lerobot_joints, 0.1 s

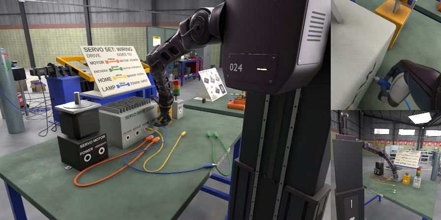R joints -5 76 -124 55 -94 -30 13, -64 -642 46, 54 -9 -84, -82 -27 -50, 5, tips 14 25 91, 15 47 93, 5 38 53, -9 36 47, -18 35 42. Torso joints 869. Base. Camera 527 257 471, -56 -78 -29, -81 58 -1
{"j1.pos": -4.7, "j2.pos": 75.8, "j3.pos": -124.0, "j4.pos": 54.6, "j5.pos": -93.9, "j6.pos": -30.2, "j7.pos": 12.8, "grip.pos": 6, "thumb_x.pos": 14.3, "thumb_y.pos": 24.7, "thumb_z.pos": 91.4, "index_x.pos": 15.3, "index_y.pos": 46.6, "index_z.pos": 92.9, "middle_x.pos": 5.5, "middle_y.pos": 37.8, "middle_z.pos": 52.6, "ring_x.pos": -8.5, "ring_y.pos": 35.8, "ring_z.pos": 47.1, "little_x.pos": -18.2, "little_y.pos": 34.8, "little_z.pos": 42.5, "t1.pos": 869.0, "forward.pos": 0.0, "left.pos": 0.0, "turn_left.pos": 0.0}

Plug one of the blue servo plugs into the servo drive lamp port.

{"j1.pos": -3.8, "j2.pos": 75.5, "j3.pos": -124.8, "j4.pos": 52.6, "j5.pos": -96.9, "j6.pos": -30.1, "j7.pos": 17.7, "grip.pos": 0, "thumb_x.pos": 15.7, "thumb_y.pos": 46.6, "thumb_z.pos": 78.9, "index_x.pos": 21.5, "index_y.pos": 23.6, "index_z.pos": 72.4, "middle_x.pos": 5.5, "middle_y.pos": 37.8, "middle_z.pos": 52.6, "ring_x.pos": -8.7, "ring_y.pos": 36.0, "ring_z.pos": 47.1, "little_x.pos": -17.9, "little_y.pos": 34.8, "little_z.pos": 42.4, "t1.pos": 869.0, "forward.pos": -0.2, "left.pos": -0.1, "turn_left.pos": 0.0}
